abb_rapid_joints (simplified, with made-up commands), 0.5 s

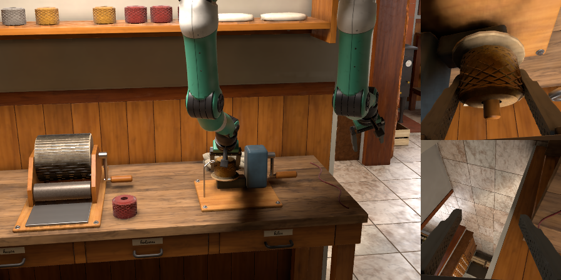R joints 33 -4 92 0 -52 -33, 328 -412 155, 50 -32 -80, 9 94 -32, 80. L joints -26 2 66 -21 -33 33, 371 73 82, 61 -8 -79, 13 99 0, 72. Torso joints 601. Base. Camera -1311 347 735, 94 -13 -31, -13 -99 0
T_ROB_R: MoveAbsJ [33.0,-3.9,92.0,0.3,-51.6,-33.1], v10, fine, tool0;
T_ROB_R: g_MoveTo 80.0;
T_ROB_L: MoveAbsJ [-25.8,1.8,65.6,-21.1,-32.7,32.9], v10, fine, tool0;
T_ROB_L: g_MoveTo 71.5;
Set_torso [600.9];
Set_base [0.0,0.0,0.0];

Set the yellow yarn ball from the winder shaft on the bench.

T_ROB_L: MoveAbsJ [-25.8,0.2,71.4,-19.0,-36.7,30.4], v50, fine, tool0;
T_ROB_L: g_MoveTo 66.7;
Set_base [0.0,-0.1,0.0];
